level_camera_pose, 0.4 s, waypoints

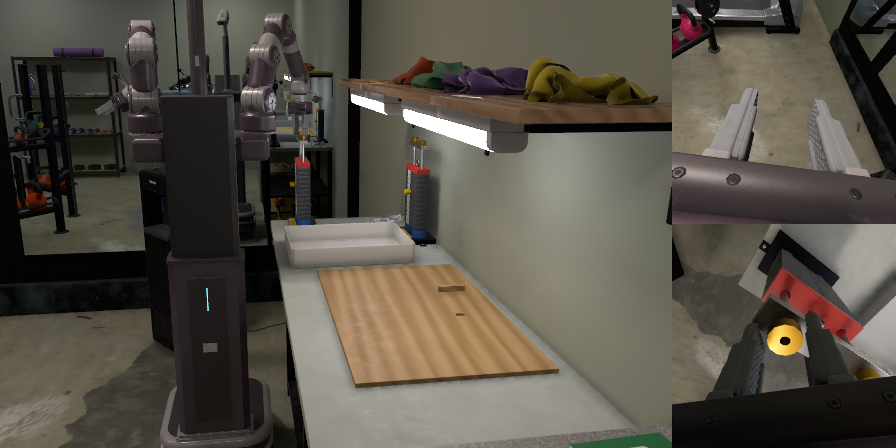R -147 270 2455, 0 100 -1, 81 0 -59, 39. L -932 185 2401, -87 48 10, 13 2 99, 46. Base. Camera 662, 0 26 97, 100 0 0
R463567864500600499581500441039 L267546850413548510513502599046 B500500500

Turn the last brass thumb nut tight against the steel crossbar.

R463567864500600499580499440026 L267546850413548511513501599046
